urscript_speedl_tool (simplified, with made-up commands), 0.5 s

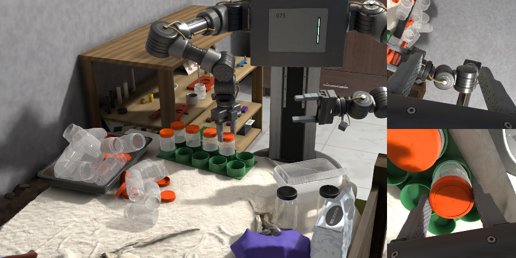R 87 819 1612, 1 100 0, 77 -1 63, 54. L 314 655 1464, -100 0 -4, 1 -98 -22, 76. Base. Camera 923, -2 44 90, 100 5 0

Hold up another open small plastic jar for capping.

right: speedl(in_tool([0.000, 0.001, -0.001, 0.00, 0.00, 0.00]), a=5)
right: rq_move(94)
left: speedl(in_tool([0.000, 0.000, 0.000, 0.00, 0.00, 0.00]), a=5)
left: rq_move(80)
set_base([0.000, 0.000, 0.000])
